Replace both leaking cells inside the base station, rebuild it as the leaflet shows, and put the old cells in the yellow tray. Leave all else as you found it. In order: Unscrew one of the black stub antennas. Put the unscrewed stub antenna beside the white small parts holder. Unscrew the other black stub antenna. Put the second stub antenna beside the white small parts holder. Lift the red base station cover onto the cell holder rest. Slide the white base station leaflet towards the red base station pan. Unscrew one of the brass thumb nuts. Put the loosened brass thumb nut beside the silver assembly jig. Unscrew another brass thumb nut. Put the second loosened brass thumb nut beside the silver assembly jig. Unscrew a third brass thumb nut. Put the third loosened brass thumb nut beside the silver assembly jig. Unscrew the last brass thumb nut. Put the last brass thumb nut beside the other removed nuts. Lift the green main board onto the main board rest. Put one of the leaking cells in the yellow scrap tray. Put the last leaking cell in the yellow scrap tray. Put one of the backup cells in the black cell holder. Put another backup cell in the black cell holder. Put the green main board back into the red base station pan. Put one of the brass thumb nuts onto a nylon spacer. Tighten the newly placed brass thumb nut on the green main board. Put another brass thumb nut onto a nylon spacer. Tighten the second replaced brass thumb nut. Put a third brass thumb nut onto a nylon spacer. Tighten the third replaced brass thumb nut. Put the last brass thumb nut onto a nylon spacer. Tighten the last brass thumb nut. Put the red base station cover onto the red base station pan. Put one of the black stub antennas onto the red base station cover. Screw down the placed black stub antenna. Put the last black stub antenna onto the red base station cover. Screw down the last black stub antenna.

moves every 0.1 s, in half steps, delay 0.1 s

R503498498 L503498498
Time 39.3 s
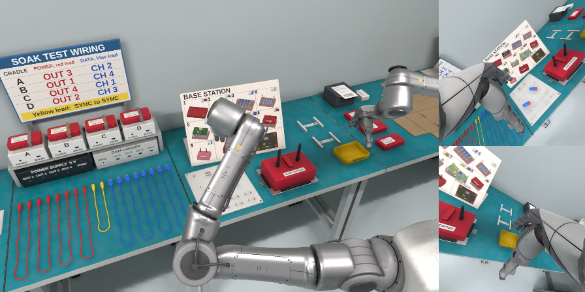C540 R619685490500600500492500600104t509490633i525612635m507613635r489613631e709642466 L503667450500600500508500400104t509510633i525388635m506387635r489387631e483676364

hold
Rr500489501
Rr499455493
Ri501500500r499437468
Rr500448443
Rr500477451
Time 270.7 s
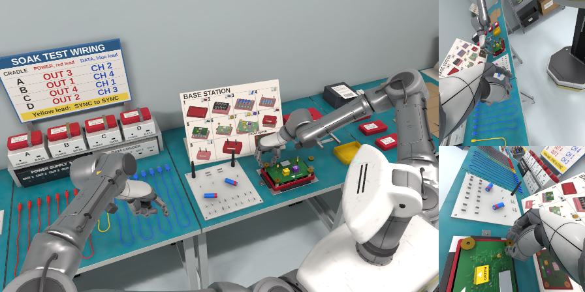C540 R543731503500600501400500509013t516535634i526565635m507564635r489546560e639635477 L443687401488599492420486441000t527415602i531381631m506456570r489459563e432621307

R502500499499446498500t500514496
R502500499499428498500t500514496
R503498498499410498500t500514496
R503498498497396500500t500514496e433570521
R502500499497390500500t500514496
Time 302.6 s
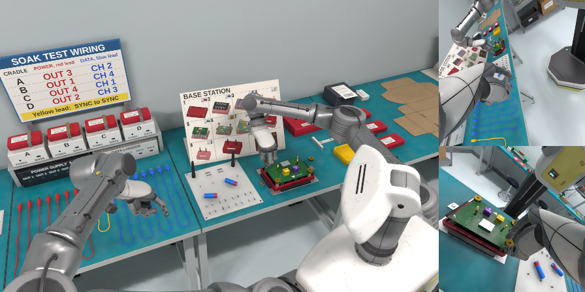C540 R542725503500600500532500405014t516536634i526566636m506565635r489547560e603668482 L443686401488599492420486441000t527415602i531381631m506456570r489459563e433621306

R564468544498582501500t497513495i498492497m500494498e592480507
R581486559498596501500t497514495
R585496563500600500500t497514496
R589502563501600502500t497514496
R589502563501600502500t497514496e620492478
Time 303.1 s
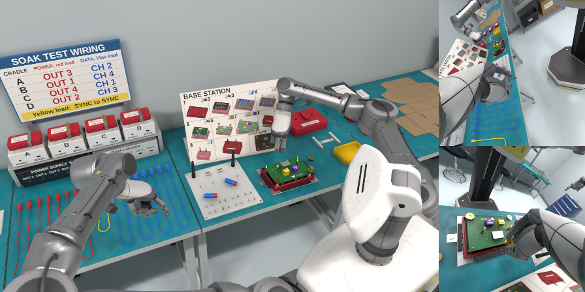C540 R562719517500600500450500414014t516536634i525566635m506565635r489547560e633662482 L443686401488599492420486441000t527415602i531381631m506456570r489459563e433621306

R589500563500600503500t497514496e612482474
R587502564500600503500t497514496e604482468
R587508564501600502500t497514496e597482462
R580524557503590500500t497514496e578486467
R555552538503562500500t496514496
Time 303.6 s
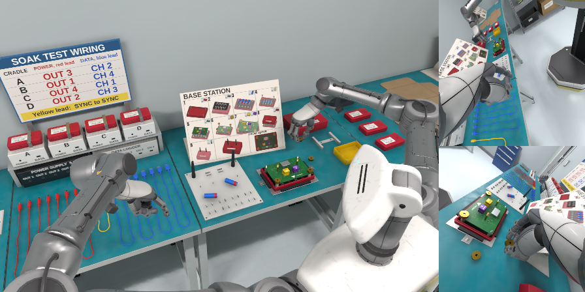C540 R583722533500600500401500483014t516536634i525566635m506565635r489547560e660657473 L443686401488599492420486441000t527415602i531381631m506456570r489459563e433621307

R529576518501532502500t496514496
R509578505501512502500t496514495
R503564500t496514495
R503542498t496514495
R503524498t496514496
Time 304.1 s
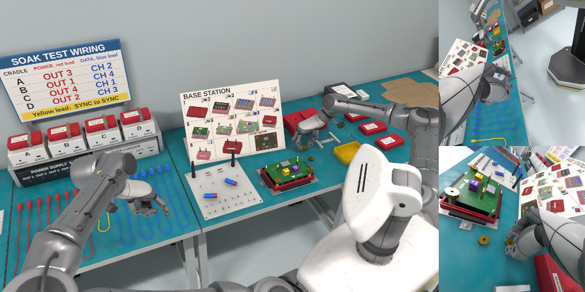C540 R587739536500600500400500497014t516536634i525566635m506565635r489547560e662664472 L443686401488599492420486441000t527415602i531381631m506456570r489459563e432621307

R500510497t496514496
Rt496511497i499494498m500496498
Rt496511496
Rt496513496i499493498m500495498
Rt498509498i499496499m500497499
R502498499t499502500i500499500m500499500
Rt500499500i500501500m500501500
R502498499
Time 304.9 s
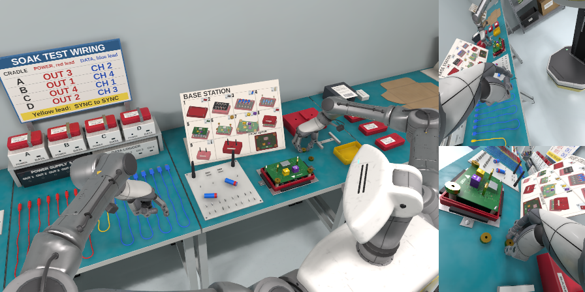C540 R587740536500600500400500497015t516535635i526566635m506565635r489547560e661665472 L443686401488599492420486441000t527415602i531381631m506456570r489459563e432621307

R502490499t500499500i500501500m500501500
R500466497t500499500i500501500m500501500
R497442492t499496500i499504500m500504500e502468499
R486428478t499493500i499508500m500508500r500498504
R474426460500502500500t499495500i500506500r500499506
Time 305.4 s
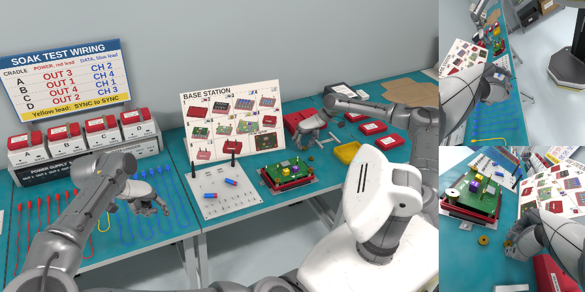C540 R587732535500600501400500497022t515531635i525570635m506569635r489547561e663659471 L443686401488599492420486441000t527415602i531381631m506456570r489459563e433621307

R459430438500508500500r500499506
R454444424500518500500r500499505
R456466427500538500500r500498504
R460482435500556500500r500499504
R462492441498564501500r500499502
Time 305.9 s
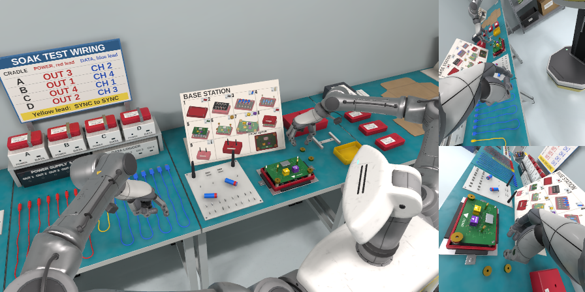C540 R576719520501600501402501517031t515527635i526574635m506575635r489544570e670649466 L443686401488599492420486441000t527415602i531381631m506456570r489459563e433621307

R463496443500564503500
R466500446500566503500e501530504
R463502443501574502500
R459502438500586500500
R456500433501592502500
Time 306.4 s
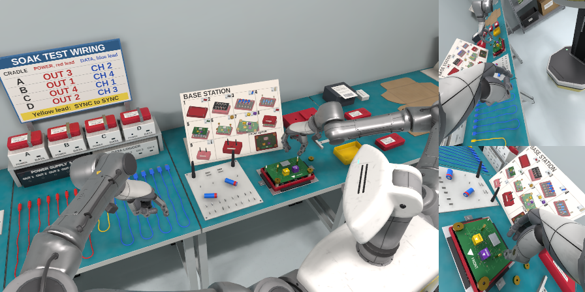C540 R567718505501600500430501572031t515527635i526574635m506575635r489543571e669655468 L443686401488599492420486441000t527415602i531381631m506456570r489459563e432621307

R456500433503596500500
R455500431502596499500e367536563
R455500431500594497500e346524556 Le499500506
R459510438499584496500e346510543
R466526446499574496500e361490529
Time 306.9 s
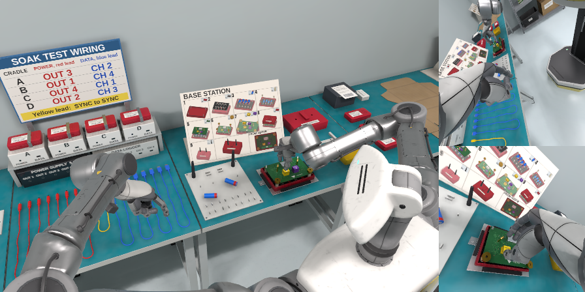C540 R556719490499600500499500600031t515527635i526574635m506575635r489543571e645663479 L443686401488599492420485441000t527415602i531381631m506456570r489459563e433621307

R480540465499548496500e401480516 Le501498507
R493548485499522496500e446484506
R502546496e477494503
R503532500e484498499
R502518499e494500502
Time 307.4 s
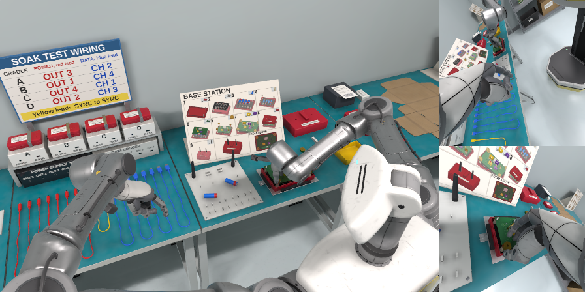C540 R551729482500600500535500594031t515527635i526574635m506575635r489543571e624660483 L443686401488599492420486441000t527415602i531381631m506456570r489459563e433620307

Re496496501
R504502499
Rm501501500
hold
hold
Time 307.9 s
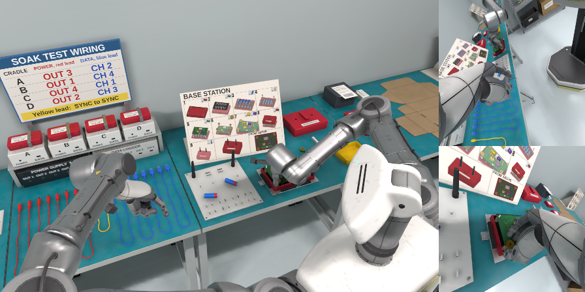C540 R551731482501600500535500594031t515527635i526574635m507574635r489543571e624660483 L443686401488599492420486441000t527415602i531381631m506456570r489459563e433620307

R503500498t500502500m500501501
Rt501505500i500496500m499497501
R504500499t501506500i500495500m499496500
R504500499500498500500t501505500i500495500m500494500
Rt500502500i500495500m500494500
Rt500500499i500495500m500495500
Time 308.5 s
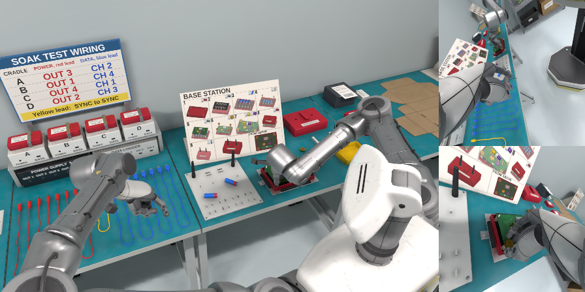C540 R551731482501600500534500594020t515532635i526568635m507568636r489543571e624660483 L443686401488599492420486441000t527415602i531381631m506456570r489459563e433620307

Ri500495500m500494500
R502498499500496500500i500495500m500494500
R502498499500484500500t500502500i500499500m500499500
R500500497500472500500t501513497i499495498m499496497r500500499
R502500499501466502500t502524493i498490496m499491495r500500497
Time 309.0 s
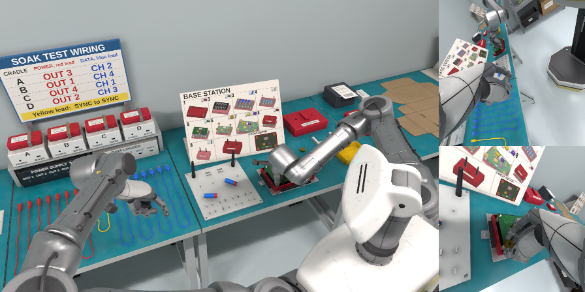C540 R551731482501600500524500597016t516533634i526565636m507564636r489543571e627659483 L443686401488599492420486441000t527415602i531381631m506456570r489459563e433620307

R502498499500466503500t503529489i497485494m499487493
R502498499498466501500t503527489r500500497
R503498500500466500500t503527490i497483494m500487494r500500497
R504498499500464500500t502527490r500500497
R503498498500466500500t502527489r500501497e534490494
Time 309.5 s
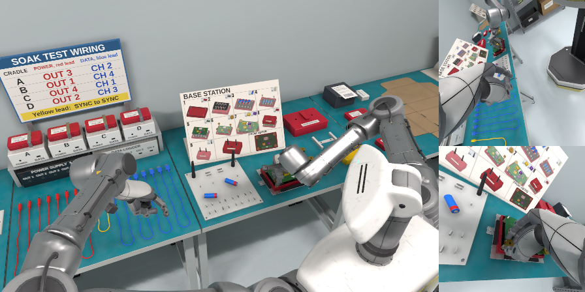C540 R551731482501600500493500600013t516535634i526565636m507562635r489543566e635659481 L443686401488599492420486441000t527415602i531381631m506456570r489459563e433620307

R502498499500478503500t502528489r500501497
R502498499t502528489r500501497
R502498499500500500500t502528489r500501497
Rt502527489
Rt502527489r500501499
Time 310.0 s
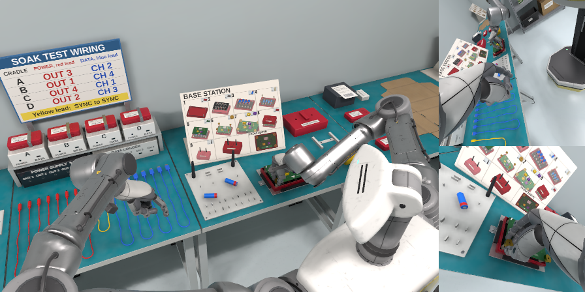C540 R551731482501600501483500599013t516535634i526565636m507562635r489545561e638658481 L443686401488599492420486441000t527415602i531381631m506456570r489459563e433620307

R502498499500498500500t502525490i497485494m499488494r500502499
R502498499498488501500t501522492i498487495m499490495
R502498499498476501500t501519494i498488496m499491496
R502498499500454500500t501518494i498489496m499492496
R502498499500436500500t500516495m500493497e561482483
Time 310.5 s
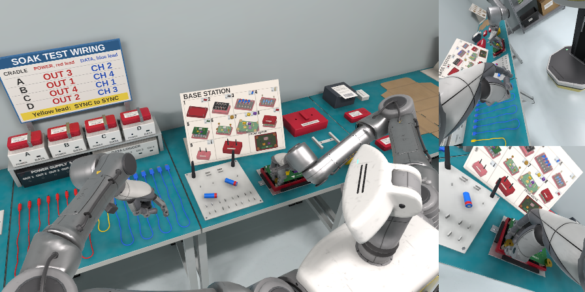C540 R551731482501600500466500594013t516534634i526564636m506562635r489547560e643657479 L443686401488599492420486441000t527415602i531381631m506456570r489459563e433620307

R503500498498416501500t500516495i498490496
R504500499498400501500t500515496
R504500499498392501500t500514496i498491497m500494497e553458474
R505500496498396501500t500514496
R503498498500416503500t500513496
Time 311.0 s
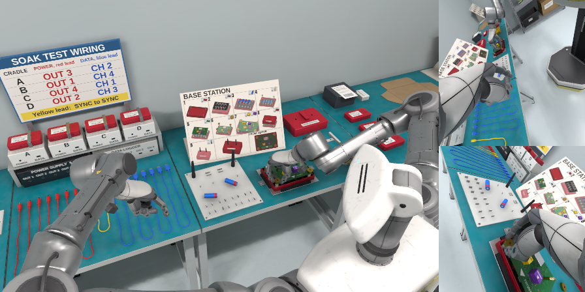C540 R551731482502600501407501536013t516535634i526565636m507563635r489547560e656647473 L443686401488599492420486441000t527415602i531381631m506456570r489459563e433620307

R503498498498438504500t500512496
R503500498498450501500t500512496
R504500499500454500500t500512496
R504500502500456500500t499512497e447442503
R503500500500454497500t499511497e466488509
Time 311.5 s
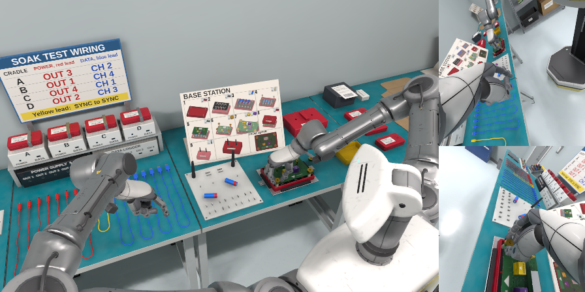C540 R551731482499600501401499488013t516535634i526565636m507563635r489547560e649633473 L443686401488599492420486441000t527415602i531381631m506456570r489459563e433620307

R502498499500452497500t499512497
R503500498499450498500t499512497m500494498
R503500498499446498500t499512497
R503500498499428498500t499512497
R503500498499406498500t499512496e441554528
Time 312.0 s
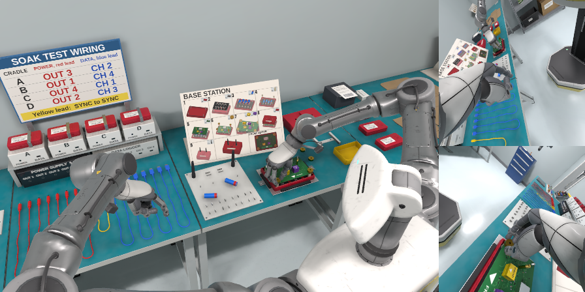C540 R551731482499600502419500442013t516535634i526565636m507564636r489547560e645642477 L443686401488599492420486441000t527415602i531381631m506456570r489459563e433620307

R503500498499394498500t499512496
R503500498498392497500t499512496e408542525
R504500499499390496500t499512496
R503500500500390497500t499512496e401522513
R503500500500392497500t499512496
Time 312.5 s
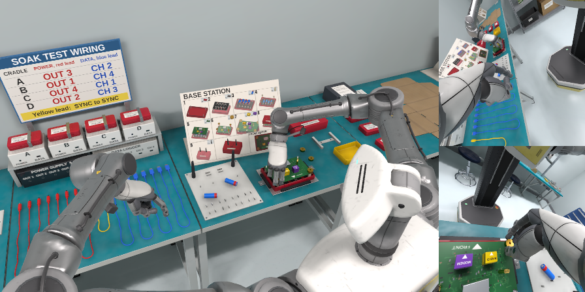C540 R551731482498600500492500400014t516534634i526565636m507563635r489547560e630651482 L443686401488599492420486441000t527415602i531381631m506456570r489459563e433620307

R503500500500394497500t499512497e410502501
R503500500502392496500t499513497e419494497
R503498500503394498500t499513497
R503498500503412498500t500513496
R503500500502434499500t500513496e468502497
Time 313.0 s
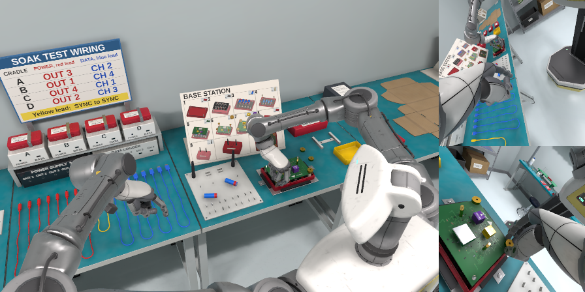C540 R551731482499600499580500440014t516534634i526565635m507563635r489547560e609652482 L443686401488599492420486441000t527415602i531381631m506456570r489459563e433620307

R503500500502462499500t500513496
Rt499513496
Rt500513496
Rt500513496
Rt500510497i498493497m500496498
Rt500503499i499498499m500499499
R503500500500502500500t500499500i500501500m500501500
R503500500500508500500
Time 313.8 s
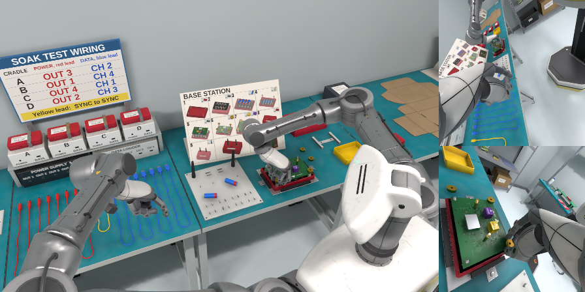C540 R551731482500600499589500454015t516533634i526565635m507563635r489547560e606651482 L443686401488599492420486441000t527415602i531381631m506456570r489459563e433620307

R503498500500522500500i500501500m500501500
R503498500500556500500t500499500i500501500m500501500
R503500500500590500500t500497500i500503500m500503500e532504503
R504500499500608500500t499495500i500505500m500507500r500499503
R504498499500610500500m500508499r500497507e564496501
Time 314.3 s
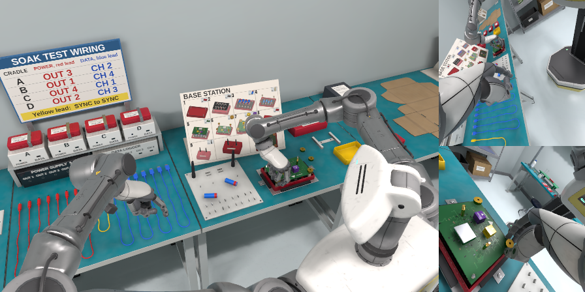C540 R551731482500600500565500424020t515531634i526567635m507566636r489547560e610652482 L443686401488599492420486441000t527415602i531381631m506456570r489459563e433620307

R504498499500612503500m500504500r500497507
R503498500500612503500r500498507e582486495
R504498499500612503500t500501500m500499500
R503498498500612503500r500500503e591474483
R503498498500612503500t500502500
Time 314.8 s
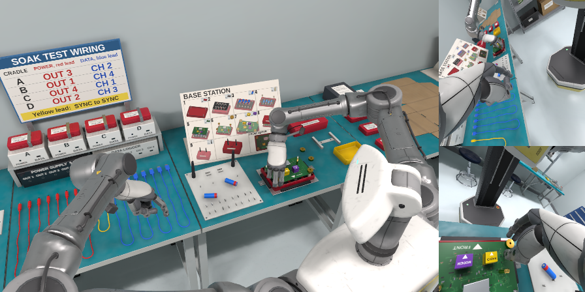C540 R551731482501600501462501407028t515527634i526572636m507572635r489543570e635646480 L443686401488599492420486441000t527415602i531381631m506456570r489459563e433620307

R502498499500608503500t500502500e573456474
R503498498500592503500
R503498498501572504500t500501500e527452479
R502500499502562503500
R502498499502558503500
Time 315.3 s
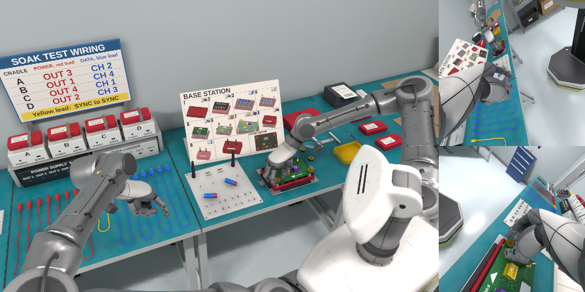C540 R551731482501600501407501464026t515529634i526572636m507572635r489544571e646634474 L443686401488599492420486441000t527415602i531381631m506456570r489459563e433621307

R502498496500550503500e504470489
R501498489498542504500
R504502492500540503500
R505500496501540502500
R502500499501542502500
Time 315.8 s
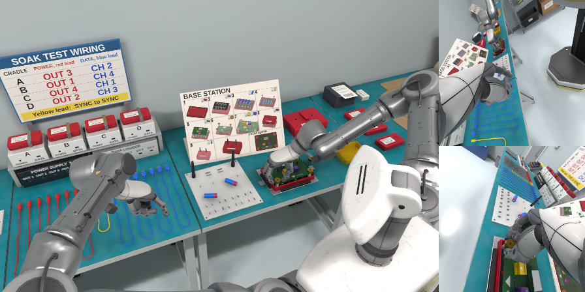C540 R551731482501600500400501506026t515530634i526572636m507572635r489544571e653638473 L443686401488599492420486441000t527415602i531381631m506456570r489459563e433620307

R500500497501562502500
R500500497501590502500e503564510
R502498499501608502500
R499498498501610502500
R498500497503610500500e413534535
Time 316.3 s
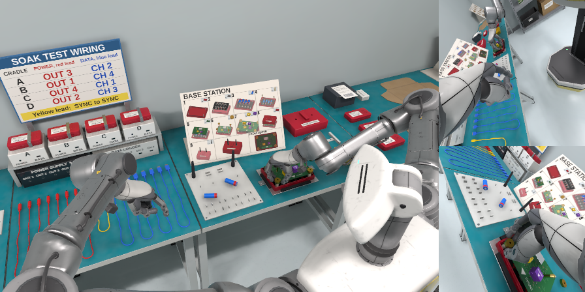C540 R551731482500600500429501571026t515530634i526572636m507572635r489544571e652652476 L443686401488599492420486441000t527415602i531381631m506456570r489459563e433620307

R499500496502610499500
R500498497500612497500e381516529
R500498497502610496500
R500498497502586496500
R502498496501558494500
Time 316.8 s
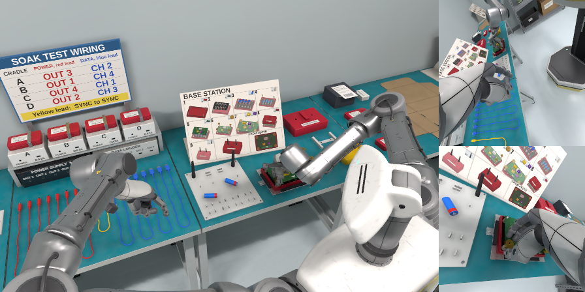C540 R551731482499600500519500598026t515530634i526572635m507572635r489544571e627657482 L443686401488599492420486441000t527415602i531381631m506456570r489459563e433620307

R503498498499530496500
hold
R503500498500502497500
hold
Rm499500501
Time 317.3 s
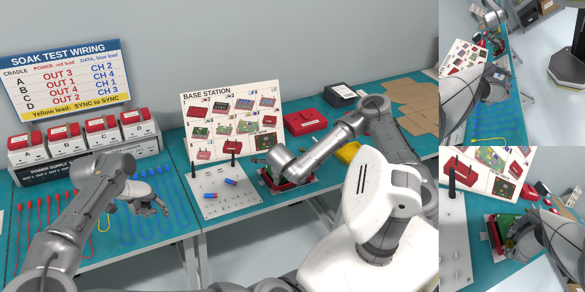C540 R551731482500600500538500592026t515530634i526572635m507572635r489544571e623658483 L443686401488599492420486441000t527415602i531381631m506456570r489459563e433620307

Ri500499500
R502498499t501504500i500495500m500496500
Rm500494500
Rt501504500i499494500
Rt501504500i499494500m500495500
